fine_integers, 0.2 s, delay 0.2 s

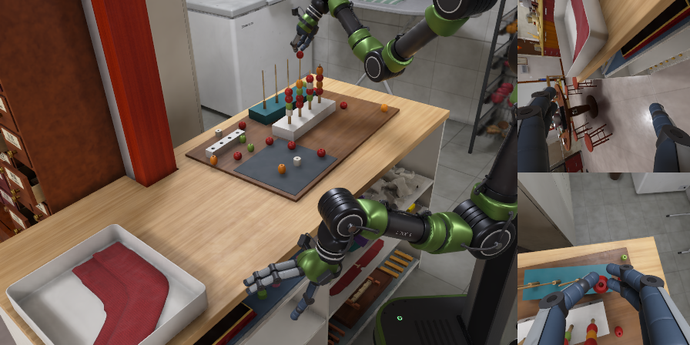R 463 -763 231, 26 -42 -87, -72 -68 11, 10, tips 0 -15 146, 12 12 147, -12 11 146. L 593 352 103, 78 20 -60, -58 -15 -80, 126, tips 0 75 145, 12 -74 147, -12 -74 147. Base. Camera 581 1011 861, 3 -83 -56, -100 0 -6
46331,-76320,23115,25723,-10594,5903,952,0,-1504,14590,1151,1224,14698,-1152,1091,14598,59264,35178,10326,-18250,14164,-7132,12610,0,7519,14543,1152,-7409,14653,-1151,-7409,14653,0,0,0

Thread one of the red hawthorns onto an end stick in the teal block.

46269,-75772,23685,24796,-14844,4581,929,0,-1404,14590,1151,1238,14695,-1151,1229,14618,59252,35204,10315,-18259,14162,-7142,12610,0,7519,14543,1152,-7410,14652,-1151,-7410,14652,1,-1,1
